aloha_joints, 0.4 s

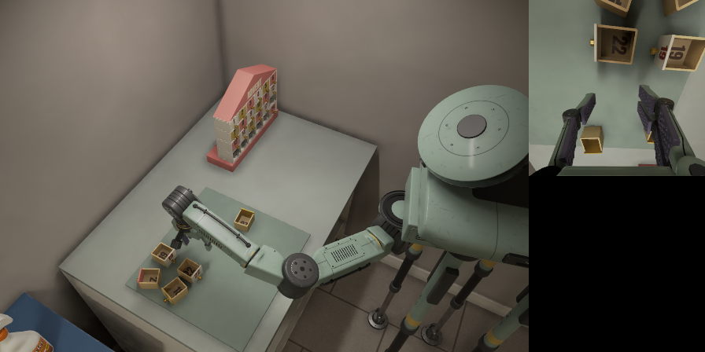R joints -52 100 78 69 -103 -104 80, 804 143 96, -3 -13 -99, 98 -20 -1, 64. Torso joints 556. Base. Camera 406 774 1255, 18 -62 -76, -97 -26 -1
[-0.903, 1.747, 1.362, 1.207, -1.801, -1.812, 1.400, 0.53, 0.556, 0.000, 0.000, 0.000]

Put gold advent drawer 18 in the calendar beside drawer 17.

[-0.880, 1.773, 1.432, 0.939, -1.694, -1.816, 1.917, 0.53, 0.556, 0.000, 0.000, 0.000]
